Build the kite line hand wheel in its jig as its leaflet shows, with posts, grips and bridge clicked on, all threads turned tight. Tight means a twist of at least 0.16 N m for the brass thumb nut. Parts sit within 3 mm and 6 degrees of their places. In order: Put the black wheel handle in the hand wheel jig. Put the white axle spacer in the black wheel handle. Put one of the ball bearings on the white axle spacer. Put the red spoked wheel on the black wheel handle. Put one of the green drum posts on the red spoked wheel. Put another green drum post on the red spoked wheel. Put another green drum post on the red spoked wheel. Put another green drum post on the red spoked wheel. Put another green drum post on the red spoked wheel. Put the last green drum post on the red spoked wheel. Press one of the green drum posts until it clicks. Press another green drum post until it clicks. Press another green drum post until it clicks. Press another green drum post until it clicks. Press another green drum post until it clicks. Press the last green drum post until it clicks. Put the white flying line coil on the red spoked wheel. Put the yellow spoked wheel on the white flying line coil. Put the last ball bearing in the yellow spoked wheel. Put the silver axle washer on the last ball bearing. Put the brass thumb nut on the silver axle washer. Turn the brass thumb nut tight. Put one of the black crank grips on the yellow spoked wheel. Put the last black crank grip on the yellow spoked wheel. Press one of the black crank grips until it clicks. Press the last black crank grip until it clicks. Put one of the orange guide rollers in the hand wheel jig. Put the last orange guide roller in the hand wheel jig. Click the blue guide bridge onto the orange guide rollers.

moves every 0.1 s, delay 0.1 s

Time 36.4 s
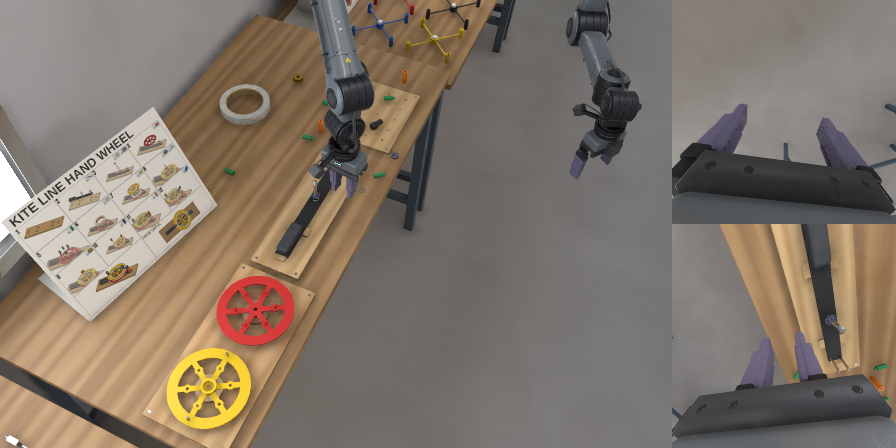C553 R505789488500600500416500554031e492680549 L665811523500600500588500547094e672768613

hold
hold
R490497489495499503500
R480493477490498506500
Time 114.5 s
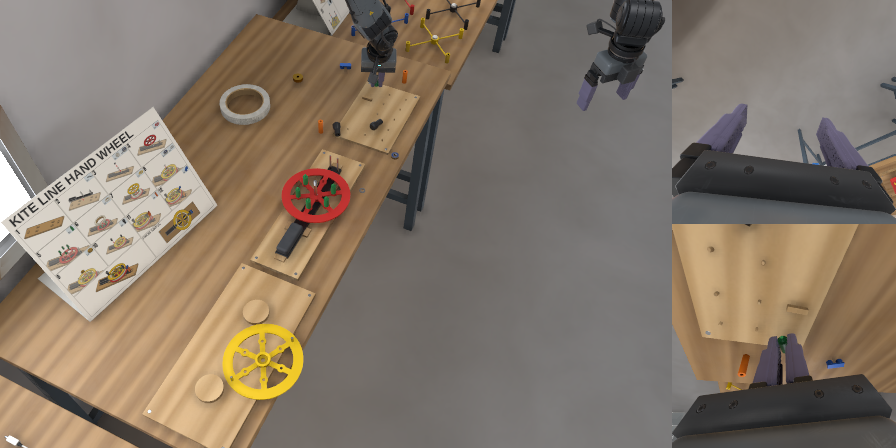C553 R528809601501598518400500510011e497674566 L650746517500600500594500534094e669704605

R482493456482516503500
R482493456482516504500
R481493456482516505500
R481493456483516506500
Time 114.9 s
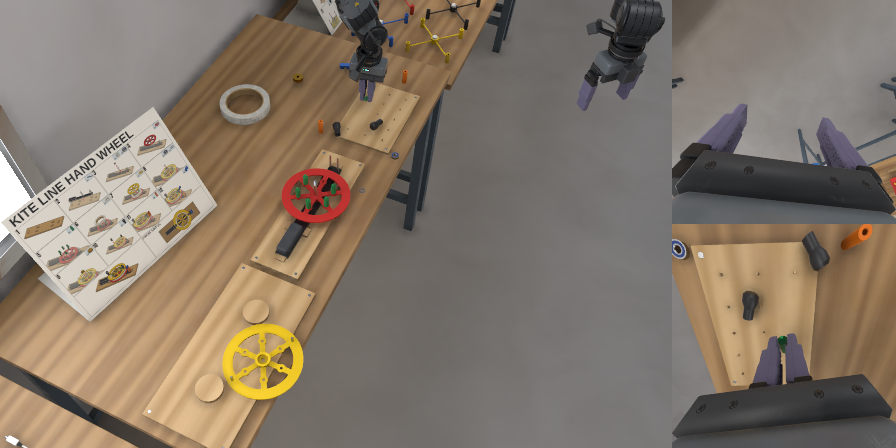C553 R520806582496600491406500534011e493668568 L650746517500600500594500534094e669704605

R481493456483516507500
R482493456484516508500
R482493457485516509500
R482493456485516510500
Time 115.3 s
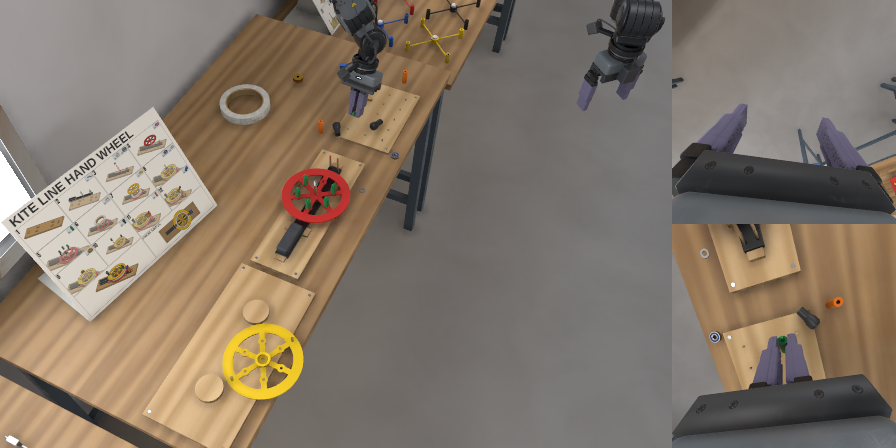C553 R511803562480593470417500556011e493668568 L650746517500600500594500534094e669704605

R483493456486516511500
R483492456487516512500
R482492456487515513500
R482493457488515514500
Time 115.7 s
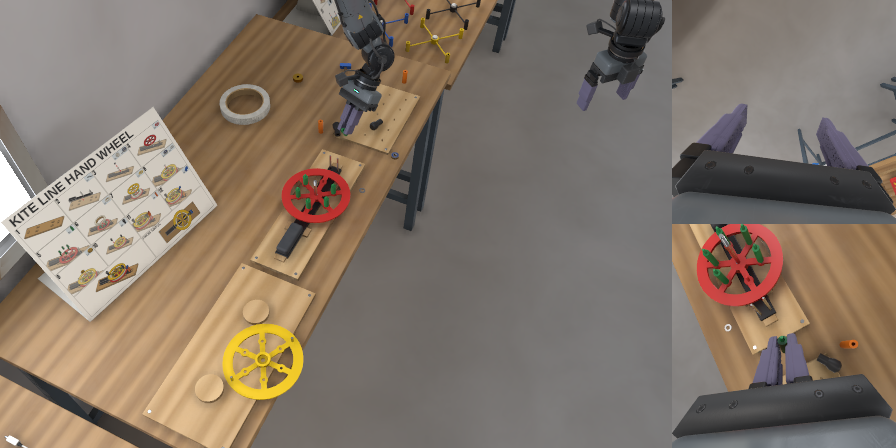C553 R504800543456580460433500574011e496671567 L650746517500600500594500534094e669704605

R482493457489516515500
R482493456490516515500
R482494456491516515500
R483498459492515515500
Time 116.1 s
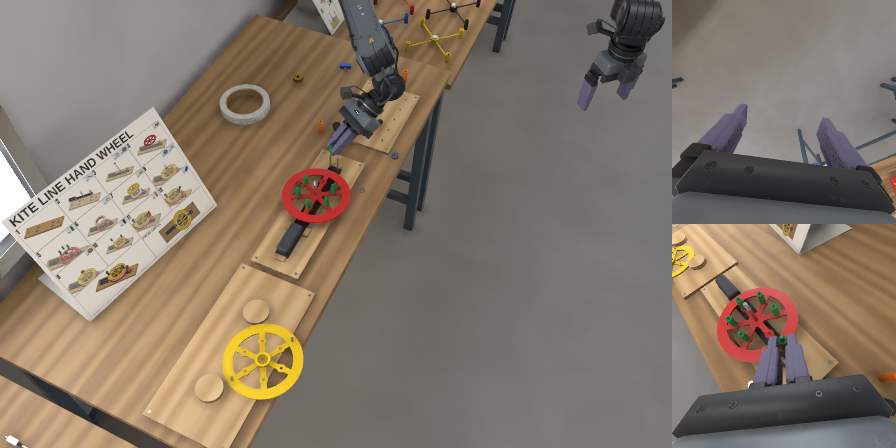C553 R495797523430561462453500588011e504681566 L650746517500600500594500534094e669704605

R489513472495511511500
R495526485498506506500
R499521495
R501509498
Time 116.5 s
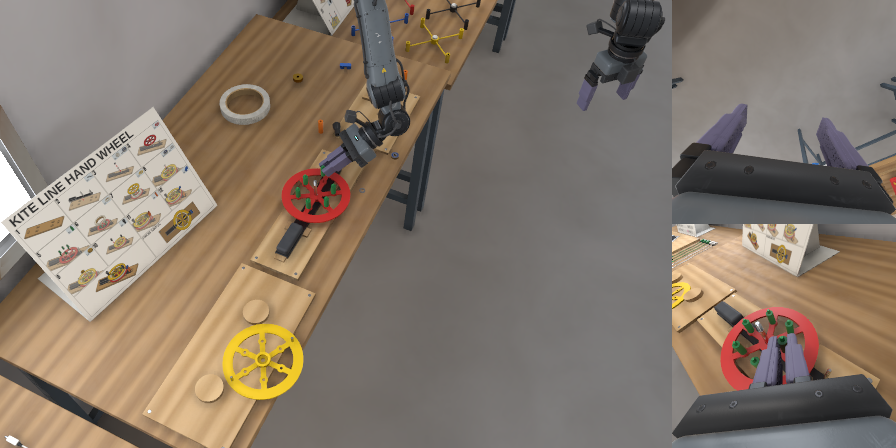C553 R492804515420550468463500593011e520693564 L650746517500600500594500534094e669704605

hold
R500501500
hold
hold
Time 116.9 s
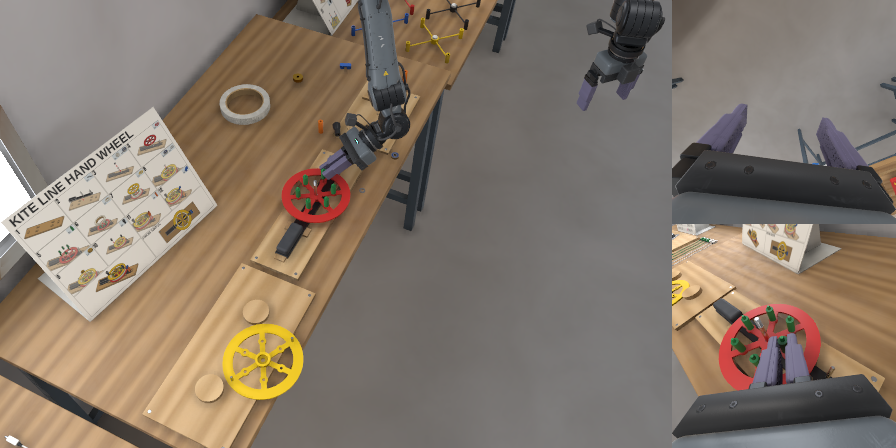C553 R492805515420551468463500593011e520693564 L650746517500600500594500534094e669704605

R499502501
R499504501
R500505501
R500504500
R500505500
